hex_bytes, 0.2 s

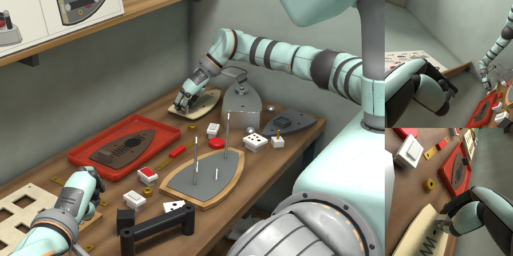R -4 617 1217, -28 92 27, -69 0 -72, 8, tips 12 28 104, 20 47 105, 5 49 105. L -134 484 665, 18 53 83, -12 85 -51, 0, tips 18 -37 67, 15 -39 104, 5 -37 62. Base. Camera 650, 1 49 87, 100 -3 0

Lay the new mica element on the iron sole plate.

800800800800800800FFF80C8327E57F47D67E67FD7EC7F9800800800800800800FFF800800800800800800800800800800800800
